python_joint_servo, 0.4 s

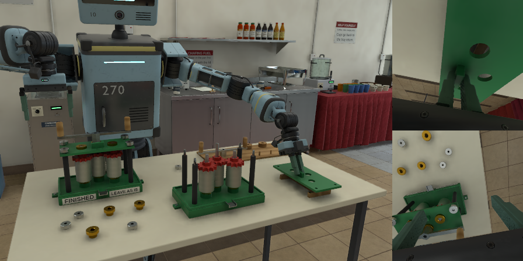R joints 117 55 -97 102 102 -96 48, 443 -302 327, 0 0 -100, -1 -100 0, 110. L joints 74 54 -81 49 -89 42 -9, 602 558 67, 50 -1 -87, 2 100 0, 12. Torso joints 512. Base. Camera 1473 -272 540, -88 39 -27, 40 91 1
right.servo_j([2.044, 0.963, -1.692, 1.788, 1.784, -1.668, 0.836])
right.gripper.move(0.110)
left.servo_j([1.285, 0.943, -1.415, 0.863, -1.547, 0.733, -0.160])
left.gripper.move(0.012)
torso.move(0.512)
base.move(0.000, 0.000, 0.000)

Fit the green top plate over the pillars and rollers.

right.servo_j([2.040, 0.963, -1.694, 1.787, 1.783, -1.666, 0.834])
left.servo_j([1.471, 1.052, -1.478, 1.179, -1.831, 0.911, 0.387])
left.gripper.move(0.000)
